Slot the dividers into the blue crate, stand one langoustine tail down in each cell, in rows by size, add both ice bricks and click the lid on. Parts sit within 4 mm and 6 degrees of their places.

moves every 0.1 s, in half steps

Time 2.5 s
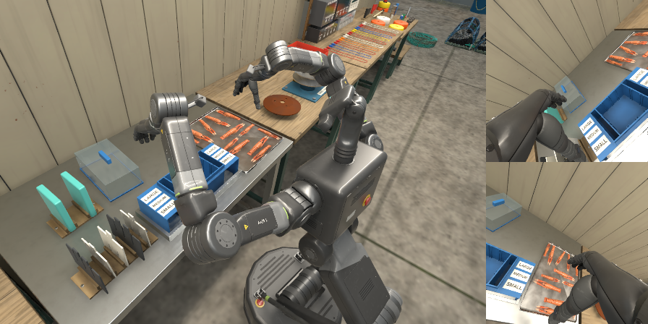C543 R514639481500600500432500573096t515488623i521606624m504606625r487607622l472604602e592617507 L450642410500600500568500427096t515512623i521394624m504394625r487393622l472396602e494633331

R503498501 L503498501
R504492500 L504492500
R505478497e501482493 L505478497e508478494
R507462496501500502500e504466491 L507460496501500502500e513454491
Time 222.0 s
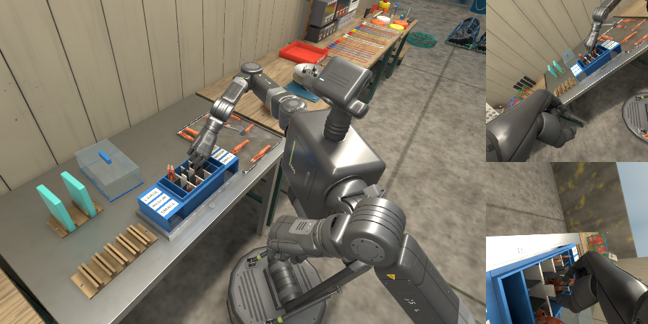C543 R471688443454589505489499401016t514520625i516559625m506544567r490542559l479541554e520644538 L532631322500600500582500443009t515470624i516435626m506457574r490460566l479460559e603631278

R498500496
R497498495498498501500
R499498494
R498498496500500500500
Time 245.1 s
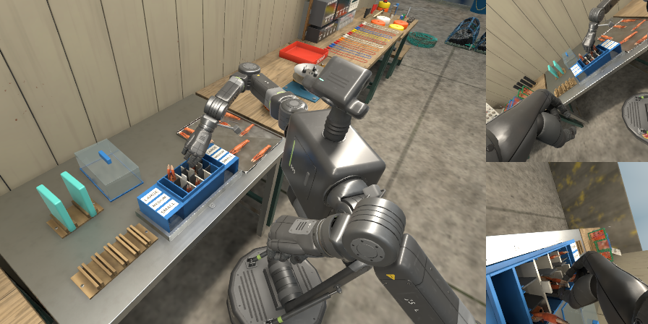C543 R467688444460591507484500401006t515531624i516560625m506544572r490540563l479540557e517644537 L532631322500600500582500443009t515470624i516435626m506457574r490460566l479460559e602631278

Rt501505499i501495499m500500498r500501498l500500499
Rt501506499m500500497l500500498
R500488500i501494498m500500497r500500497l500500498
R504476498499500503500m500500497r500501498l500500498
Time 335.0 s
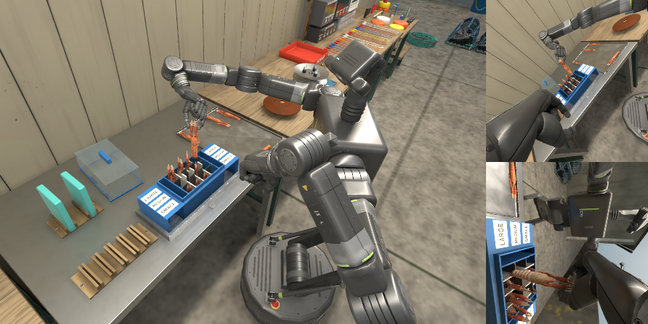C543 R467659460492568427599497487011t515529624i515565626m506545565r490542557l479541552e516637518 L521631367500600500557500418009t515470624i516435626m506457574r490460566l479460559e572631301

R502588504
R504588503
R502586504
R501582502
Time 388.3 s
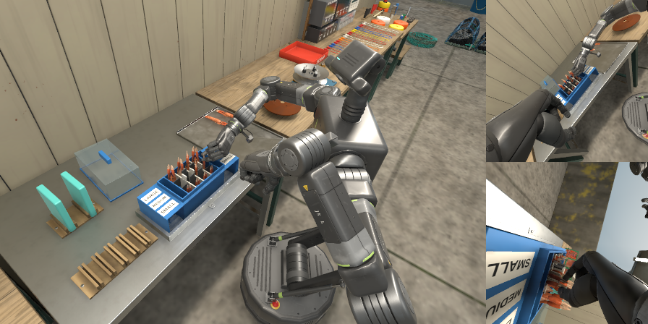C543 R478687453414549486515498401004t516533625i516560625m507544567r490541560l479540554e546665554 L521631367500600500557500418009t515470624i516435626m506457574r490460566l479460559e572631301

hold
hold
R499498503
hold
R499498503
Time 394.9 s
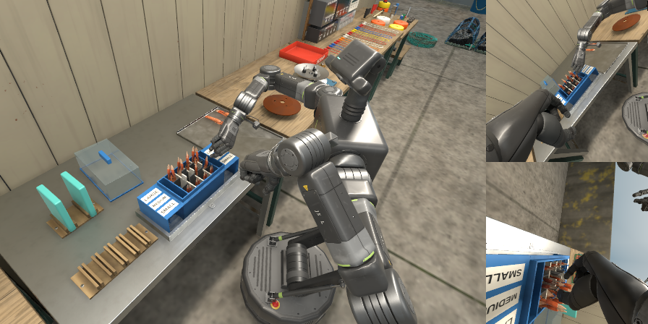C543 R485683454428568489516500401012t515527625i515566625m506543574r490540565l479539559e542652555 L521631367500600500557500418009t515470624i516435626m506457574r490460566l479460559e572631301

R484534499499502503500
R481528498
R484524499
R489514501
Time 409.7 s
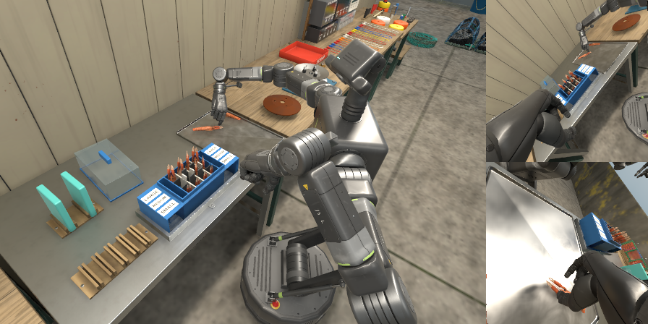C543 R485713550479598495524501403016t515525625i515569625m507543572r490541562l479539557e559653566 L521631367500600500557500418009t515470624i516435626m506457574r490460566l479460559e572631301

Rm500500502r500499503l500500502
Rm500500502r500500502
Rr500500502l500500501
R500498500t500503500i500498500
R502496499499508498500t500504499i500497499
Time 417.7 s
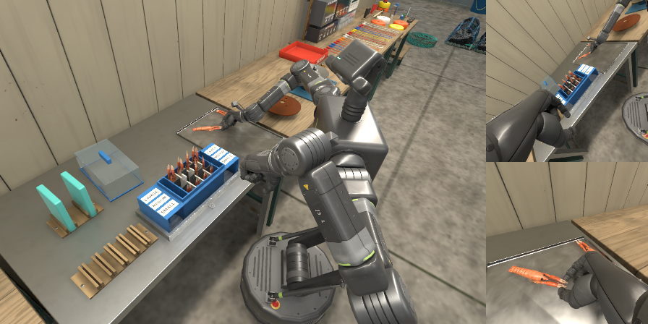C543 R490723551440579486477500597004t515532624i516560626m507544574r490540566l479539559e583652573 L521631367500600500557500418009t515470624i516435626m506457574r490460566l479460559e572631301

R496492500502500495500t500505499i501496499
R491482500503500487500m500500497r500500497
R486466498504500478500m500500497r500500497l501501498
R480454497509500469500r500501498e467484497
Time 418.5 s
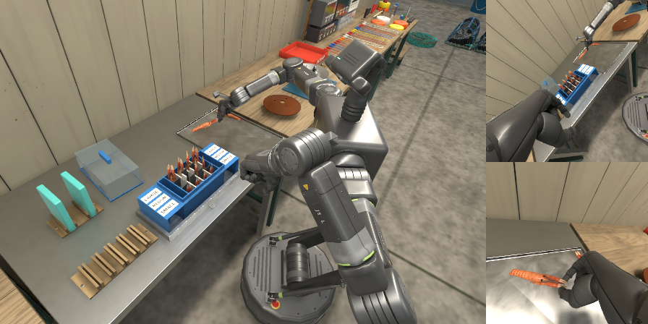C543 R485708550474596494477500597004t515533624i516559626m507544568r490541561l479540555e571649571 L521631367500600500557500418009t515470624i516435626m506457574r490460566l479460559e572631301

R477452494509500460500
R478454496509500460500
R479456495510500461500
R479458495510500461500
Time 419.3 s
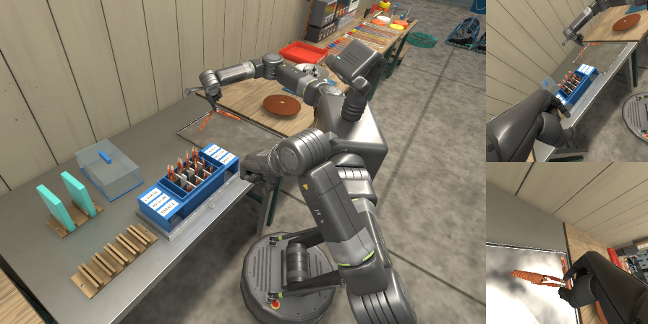C543 R480692548530595506478501597004t515533624i516559626m507544568r490541561l479540555e544640557 L521631367500600500557500418009t515470624i516435626m506457574r490460566l479460559e572630301

R485464497510500461500e440452443
R485462497511500461500e440452436
R482452487510498463500e441446424
R480440470509496464500e444436412
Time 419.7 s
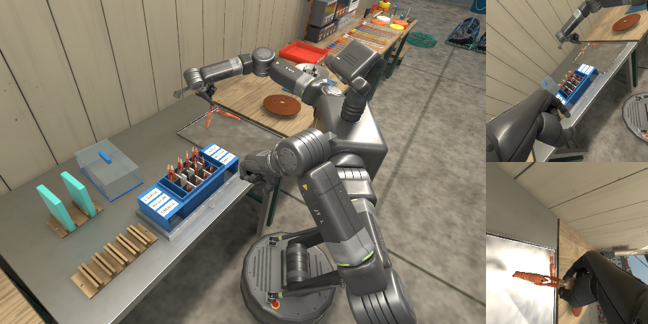C543 R477683546554583512477501597004t515533624i516559626m507544568r490541561l479540555e532630544 L521631367500600500557500418009t515470624i516435626m506457574r490460566l479460559e572631301

R482432446508490471500e455432411
R483436419507480483500e468436420
R488444403504472491500e482444435
R489446395502464495500e491446442
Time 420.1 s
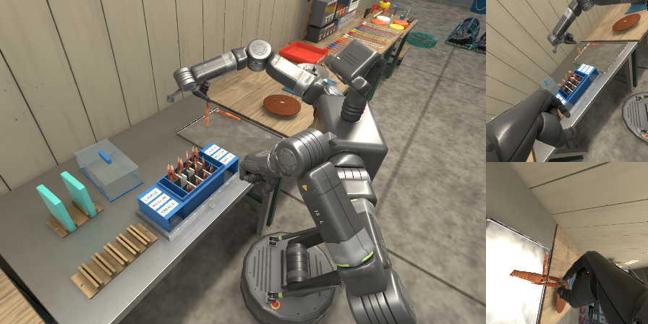C543 R474670530561575525463500593004t515533624i516559626m507544568r490541561l479540555e524617527 L521631367500600500557500418009t515470624i516435626m506457574r490460566l479460559e572630301

R492450396502462495500e493458447
R492452396502460495500e494462445
R491452395502460495500e499452433
R491450399503462496500e503452431
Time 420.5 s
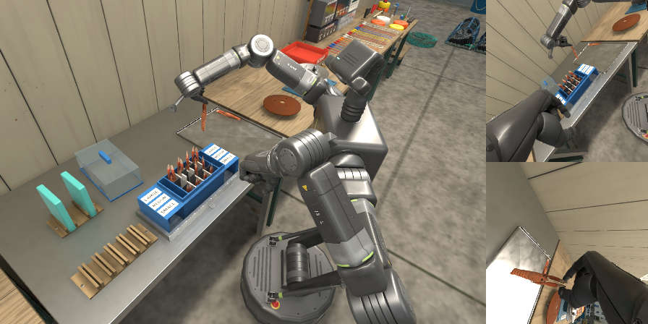C543 R471660509554573542438500579004t515533624i516559626m507544568r490541561l479540555e523608515 L521631367501600500557500418009t515470624i516435626m506457574r490460566l479460559e572631301

R492448396503460496500e503458431
R492450396503460496500
R492450396503460496500
R494452400503462496500t502504499
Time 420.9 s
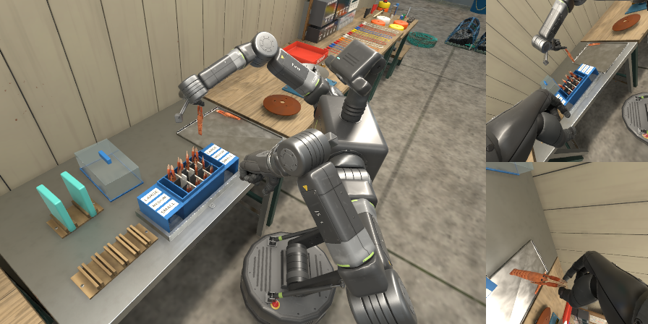C543 R469650488542570558419501558004t515533624i516559626m507544568r490541561l479540555e524601502 L521631367500600500557500418009t515470624i516435626m506457574r490460566l479460559e572630301

R494450400504462498500
R493450398504460498500e502492443
R493452398504460498500e494508449
R494450400504460498500e489520452
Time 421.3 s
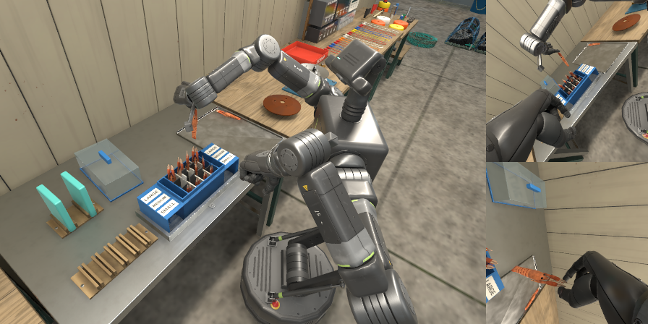C543 R467640467525568569406501533004t517533624i516559626m507544568r490541561l479540555e524599490 L521631367500600500557500418009t515470624i516435626m506457574r490460566l479460559e572630301

R494452400504460500500e489524447
R495452402506462499500t499505499r500500499e499516440
R497452401506460499500t499506498i501495498m500500499l500500499
R496454399504460500500t499507498i501494498
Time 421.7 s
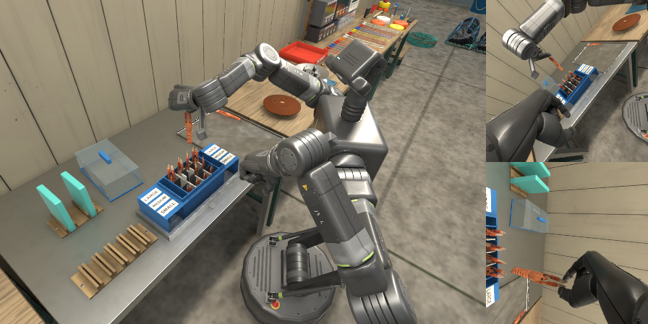C543 R464630446505564576400501506003t516533624i516559625m507544568r490541560l479540555e524602479 L521631367500600500557500418009t515470624i516435626m506457574r490460566l479460559e572630301

R497484414503464501500t500507498i501493498m500500498r500501498l500500498
R499536440503468501500m500500498
R501570470503476501500m500500498r499501498l500501498
R499570494500488500500t501505499i501495499l500501500
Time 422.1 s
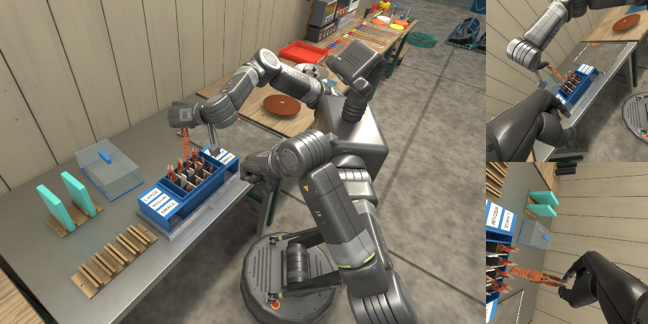C543 R464638434489563577401500486003t516533624i516559626m507544566r490542558l478541553e524604474 L521631367500600500557500418009t515470624i516435626m506457574r490460566l479460559e572630301

R499546503t500504499m499500500r500500501l500500501
R502522504500498500500m500500501
Rm500500502
R503498501
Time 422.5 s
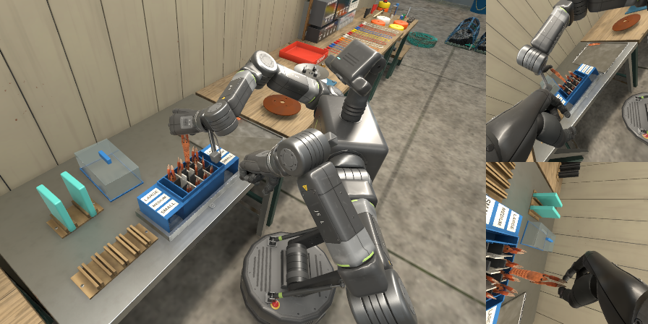C543 R463642435488563577401501485004t516533624i516559626m507544567r490542560l478541554e522607475 L521631367500600500557500418009t515470624i516435626m506457574r490460566l479460559e572630301

hold
R502502504498500501500
R504520503496500502500
R504544503497500504500e485532505
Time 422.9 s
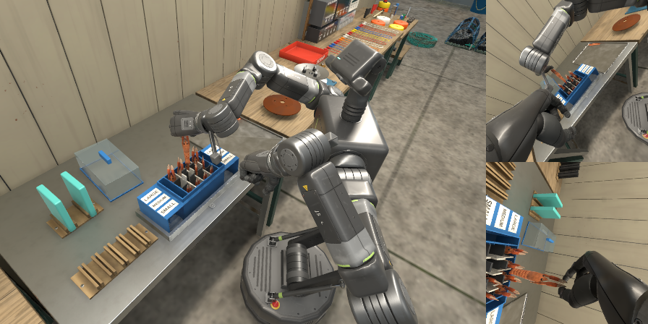C543 R464645434488564576401499485004t516533624i516559626m507544568r490542560l478541554e522607476 L521631367500600500557500418009t515470624i516435626m506457574r490460566l479460559e572630301

R505564502498500505500e478550505
R504576500e478558505
R503582501e479564502
R501582502498500501500e480566501
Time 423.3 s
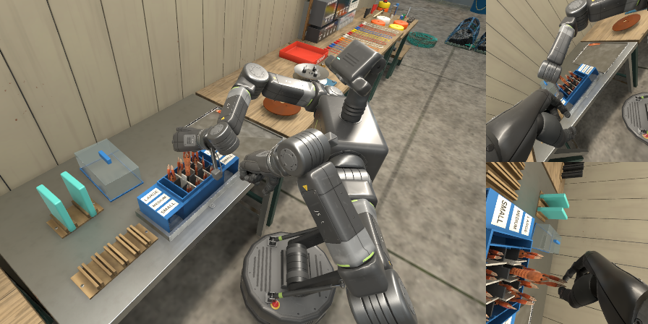C543 R464661434486564576401497484004t516533624i516559626m507544568r490542560l478541554e517618477 L521631367500600500557500418009t515470624i516435626m506457574r490460566l479460559e572630301

R501584502e480578501
R501584502e486576498
R502584504e488580495
R501576502e495570498
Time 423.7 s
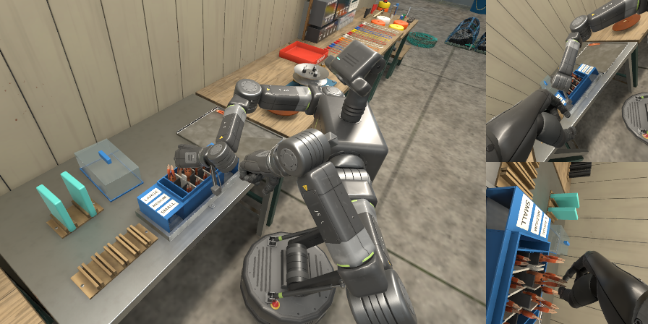C543 R464678434486564575401497485004t516533624i516559626m507544568r490542560l478541554e514634478 L521631367500600500557500418009t515470624i516435626m506457574r490460566l479460559e572630301

R503564501e497562495
R501546502e500550496
R501524502
R502508504
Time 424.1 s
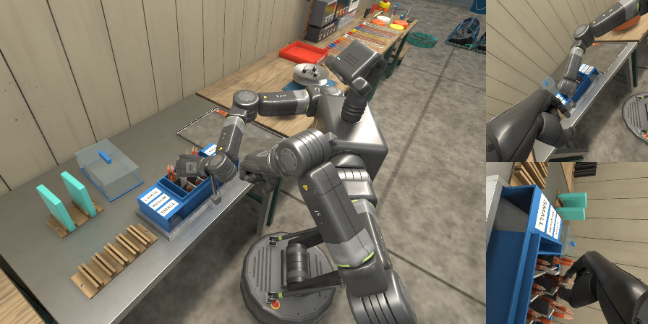C543 R464686434486564575401497485004t516533624i516559626m507544568r490542560l478541554e513644478 L521631367500600500557500418009t515470624i516435626m506457574r490460566l479460559e572630301

hold
hold
hold
hold
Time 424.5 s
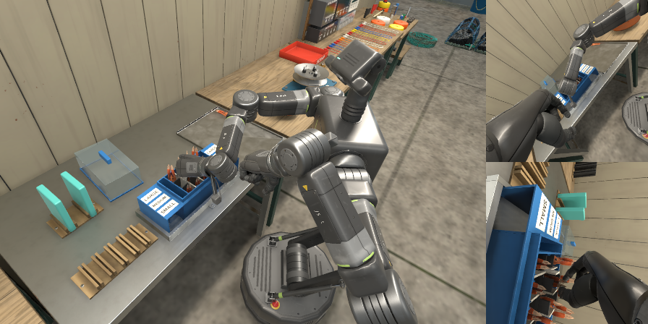C543 R464687434486564575401497484004t516533624i516559626m507544568r490542560l478541554e513644478 L521631367500600500557500418009t515470624i516435626m506457574r490460566l479460559e572630301

hold
R504496503
R505494504
hold
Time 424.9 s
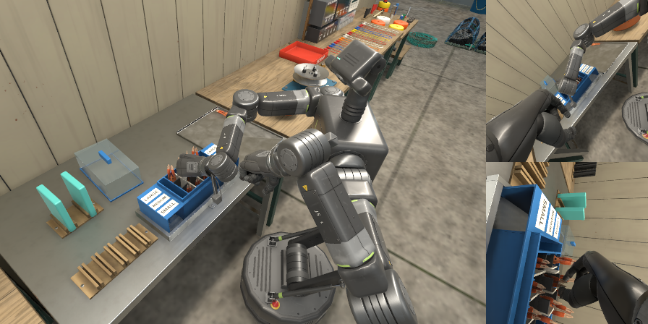C543 R464686434486564575401497484004t516533624i516559626m507544568r490542560l478541554e513644478 L521631367500600500557500418009t515470624i516435626m506457574r490460566l479460559e572630301

hold
hold
R498502501
R498506501
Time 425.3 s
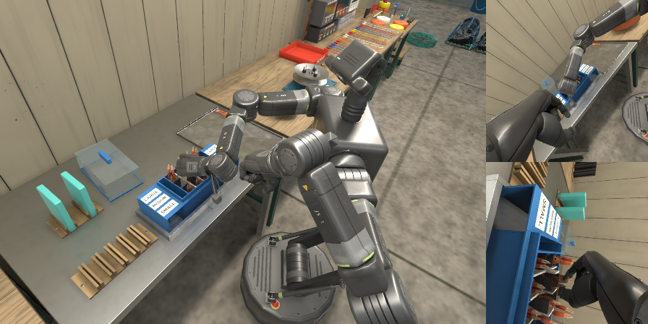C543 R464687434486564575401497485004t516533624i516559626m507544568r490542560l478541554e513644478 L521631367500600500557500418009t515470624i516435626m506457574r490460566l479460559e572630301

R498506501
R501504502
R501502502
hold
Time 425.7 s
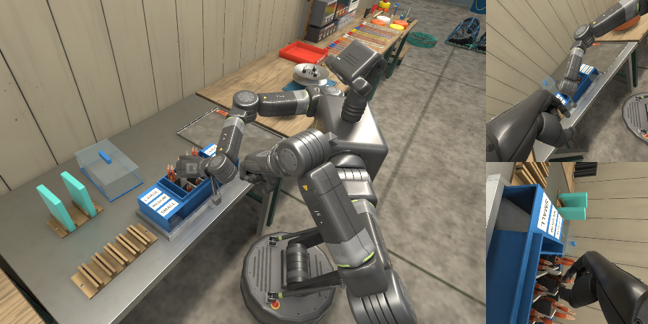C543 R464688434486564575401497485004t516533624i516559626m507544568r490542560l478541554e513645478 L521631367500600500557500418009t515470624i516435626m506457574r490460566l479460559e572630301

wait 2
Rt500496500i500499500l501500500
Ri500499500
Rt501496500i500500499
Rt501495500i500501500
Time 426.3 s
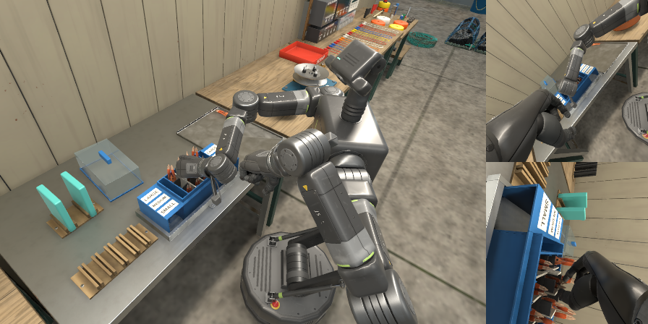C543 R464688434486564575401497484008t516529624i516559625m507544568r490542560l479541554e513645478 L521631367500600500557500418009t515470624i516435626m506457574r490460566l479460559e572630301

Rt500495500i500501500
Rt499495500
Rt498496500
hold
Rt499499500
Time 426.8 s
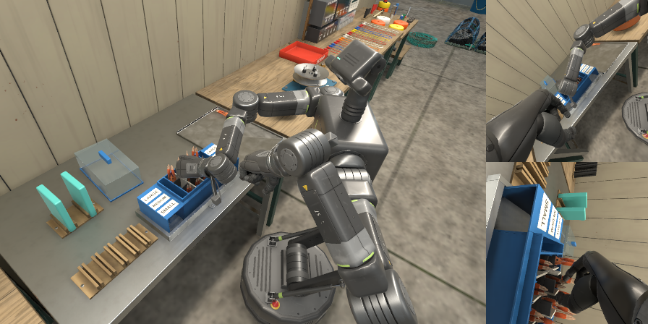C543 R464688434486564575401497484014t514522624i516560626m507544568r490542560l479541554e513645478 L521631367500600500557500418009t515470624i516435626m506457574r490460566l479460559e572630301

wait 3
R499498503
R496498502
hold
R498498501
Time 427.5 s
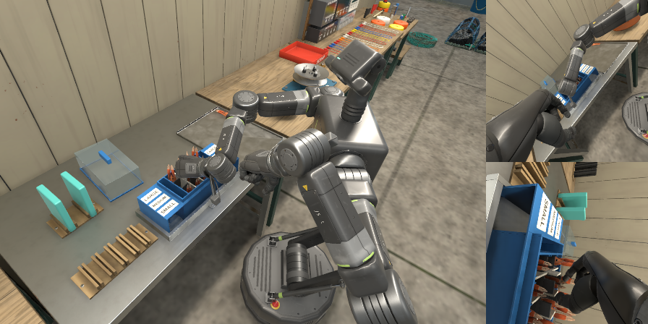C543 R463688434486564575401497485014t514522624i516560626m507544568r490542560l479541554e513645478 L521631367500600500557500418009t515470624i516435626m506457574r490460566l479460559e572630301

R496498502
R496498502
R496498502
R498496501
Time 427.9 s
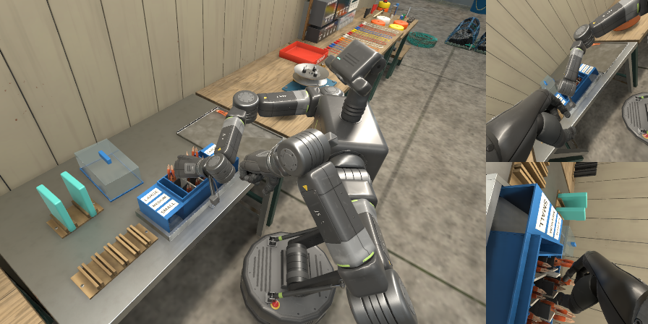C543 R462688434486564575401497485014t514522624i516560626m507544568r490542560l479541554e514645478 L521631367500600500557500418009t515470624i516435626m506457574r490460566l479460559e572630301

R500492500
R503478496
R507460492498502496500
R511442478488500495500
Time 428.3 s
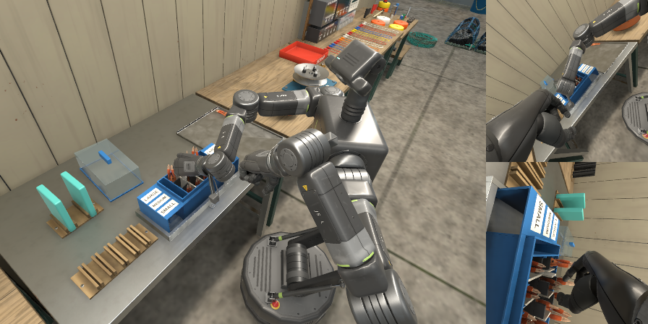C543 R463684433487565575401498485014t514522624i516560626m507544568r490542560l479541554e514643477 L521631367500600500557500418009t515470624i516435626m506457574r490460566l479460559e572630301

R513436469481500494500
R513444469481500494500e504462487
R511458477487500496500e505456484
R506476490
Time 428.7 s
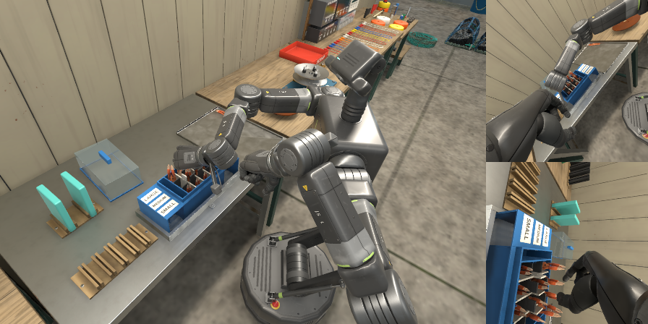C543 R465673427490573567401500485014t514522624i516560626m507544568r490542560l479541554e514636475 L521631367500600500557500418009t515470624i516435626m506457574r490460566l479460559e572630301

R504490498497500499500
hold
hold
hold
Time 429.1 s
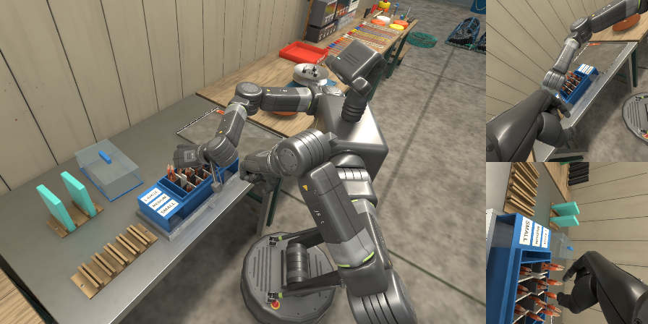C543 R465672426490574566401500485014t514522624i516560626m507544568r490542560l479541554e514634475 L521631367500600500557500418009t515470624i516435626m506457574r490460566l479460559e572630301

R501476511t501502500i499509500m500499506r500498506l500499505
R504460525498498501500e499464525
R509470558497494499500l500499504e493458566
R513498592495490498500t500501500l500500502e491484606
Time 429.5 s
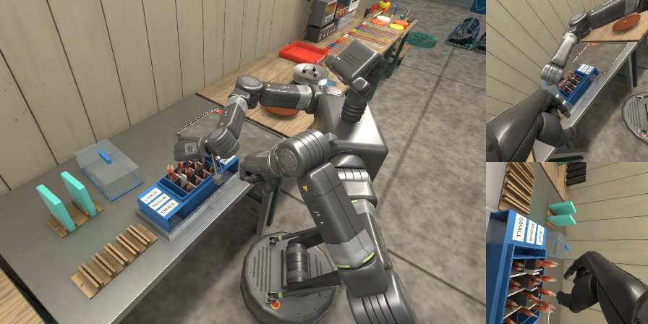C543 R466667431489574566401500483016t515524624i515568626m507543573r490540565l479539559e514629481 L521631367500600500557500418009t515470624i516435626m506457574r490460566l479460559e572630301

R515516613493488499500e493516632
R517524617490484498500l500500501
R516526615491482496500
R517526613491480496500
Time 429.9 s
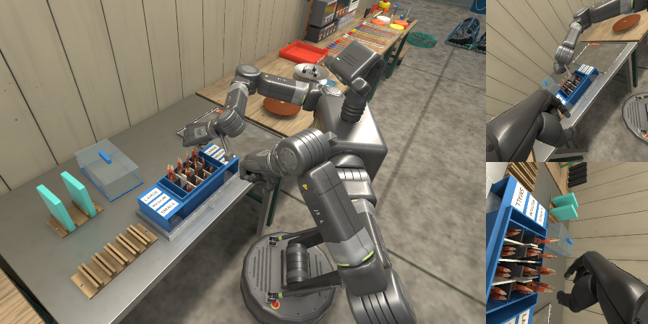C543 R469672454483578560404500472016t515525624i515568626m507543574r490540566l479539560e515633510 L521631367500600500557500418009t515470624i516435626m506457574r490460566l479460559e572630301

R517526613491480496500
R518526610491482496500e557516630
R517526613491482496500
R516528615491482496500
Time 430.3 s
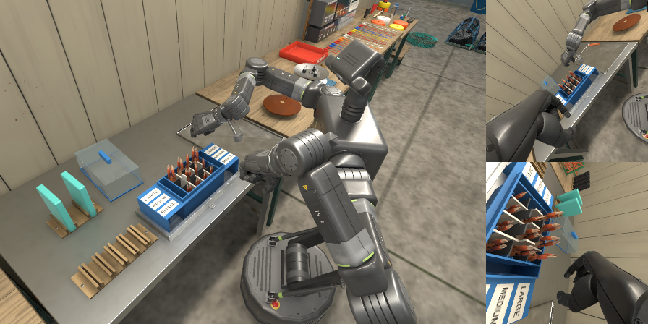C543 R472678476477582552409500459016t515525624i515568626m507543574r490540566l479539560e526637538 L521631367500600500557500418009t515470624i516435626m506457574r490460566l479460559e572630301

R515528613491482496500
R515526613490482494500
R515526613490480494500
R515528613491480496500e616508578
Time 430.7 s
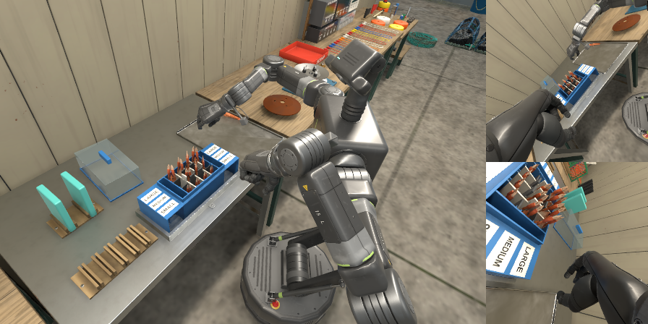C543 R475684498474587543415500447016t515525624i515568626m507543574r490540566l479539560e547642559 L521631367500600500557500418009t515470624i516435626m506457574r490460566l479460559e572631301

R515528613491480496500
R514526612492482493500
R513526613492482493500
R513528614492480493500
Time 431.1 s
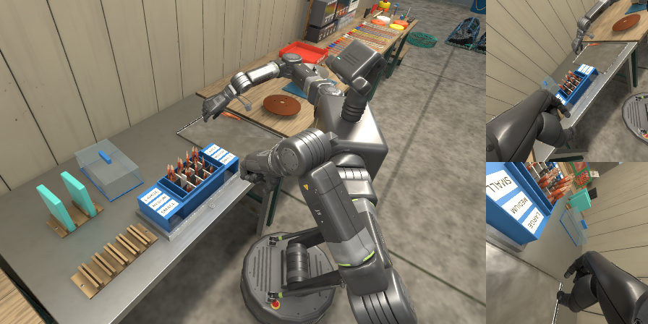C543 R478690521472590534423500436016t515525624i515568626m507543574r490540566l479539560e569643570 L521631367500600500557500418009t515470624i516435626m506457574r490460566l479460559e572631301

R513528614492480493500
R513528613492480493500
R512528611494480492500
R511528609494480492500
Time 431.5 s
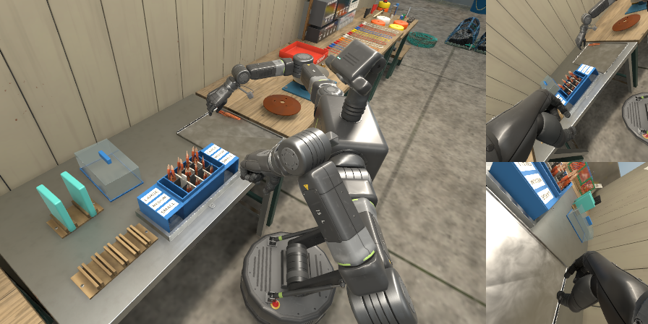C543 R481696544473593525432500426016t515525624i515568626m507543574r490540566l479539560e582644573 L522631367500600500557500418009t515470624i516435626m506457574r490460566l479460559e572631301

R512528611494480492500
R512528611494480492500
R512528608496480493500
R512528608496480493500e469504496
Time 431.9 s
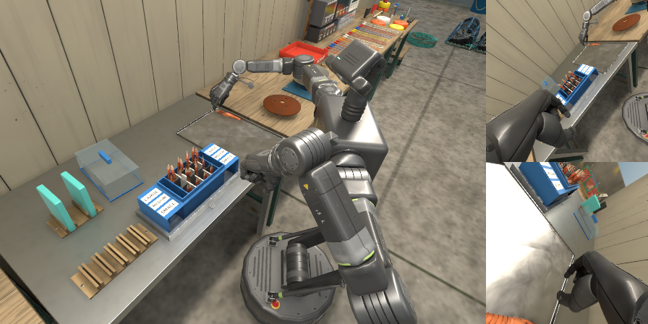C543 R483702566475595517443500418016t515525624i515568626m507543574r490540566l479539560e582646573 L521631367500600500557500418009t515470624i516435626m506457574r490460566l479460559e572631301

R512532606496484493500
R508536595497488495500
R507544566
R503542537
